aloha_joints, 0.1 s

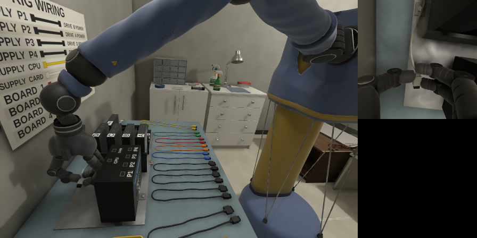R joints 120 58 131 57 29 46 38, 403 -1143 841, -5 -1 -100, -10 99 -1, 3, tips 0 -15 157, 15 5 159, -15 16 160. Torso joints 684. Base. Camera 788 -902 1231, -91 9 -41, 7 100 7
[2.094, 1.009, 2.287, 0.988, 0.503, 0.809, 0.663, 0.02, 0.000, -0.015, 0.157, 0.015, 0.005, 0.159, -0.015, 0.016, 0.160, 0.684, 0.000, 0.000, 0.000]

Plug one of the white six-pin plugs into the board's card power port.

[2.095, 1.009, 2.286, 0.988, 0.503, 0.811, 0.663, 0.00, 0.000, -0.005, 0.151, 0.015, -0.004, 0.154, -0.015, 0.005, 0.154, 0.684, 0.000, 0.000, 0.000]
